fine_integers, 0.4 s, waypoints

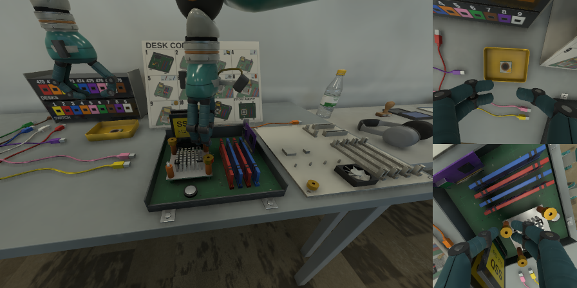R 486 -30 72, 1 0 -100, -92 39 -1, 21, tips 0 -19 146, 12 18 147, -12 19 147. L 647 263 125, 9 1 -100, 6 -100 -1, 33, tips 0 26 130, 12 -24 131, -12 -25 131. Base. Head -8 33. Camera 196 -13 235, 83 -12 -54, -14 -99 0
48629,-2960,7158,-17381,26118,-71,2083,0,-1945,14587,1151,1846,14703,-1152,1851,14722,64706,26333,12507,-31261,-963,-1392,3340,0,2597,13009,1152,-2449,13070,-1152,-2456,13085,0,0,0,-1412,5748

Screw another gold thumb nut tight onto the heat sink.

48710,-2886,7179,-19724,24383,-48,0,0,-1127,14490,1152,1051,14610,-1151,931,14633,64746,26296,12571,-31244,-1013,-1125,3328,0,2630,13013,1151,-2409,13084,-1151,-2413,13080,-1,-17,0,-1327,5681
